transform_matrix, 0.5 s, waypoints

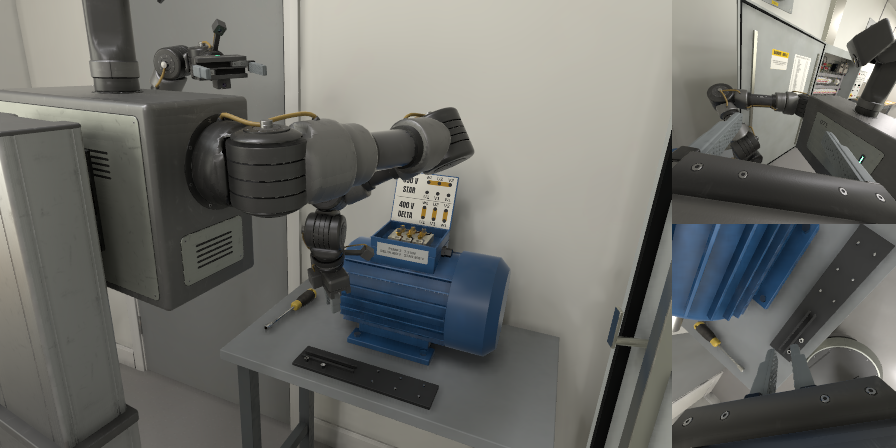R 409 -160 180, 30 8 -95, -55 -80 -25, 19. L 370 61 673, -46 -89 -7, -88 46 -6, 110. Base. Camera -394 -632 701, 81 47 -33, 51 -86 2
right matrix: 0.780 -0.547 0.304 0.409 -0.594 -0.800 0.084 -0.160 0.197 -0.246 -0.949 0.180; gripper: 0.019
left matrix: -0.086 -0.884 -0.460 0.370 -0.034 0.464 -0.885 0.061 0.996 -0.061 -0.070 0.673; gripper: 0.110
base: 0.000 0.000 0.000

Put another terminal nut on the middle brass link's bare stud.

right matrix: 0.950 -0.036 0.309 0.382 -0.053 -0.998 0.045 -0.148 0.307 -0.059 -0.950 0.084
left matrix: -0.086 -0.884 -0.460 0.370 -0.033 0.464 -0.885 0.061 0.996 -0.061 -0.070 0.673
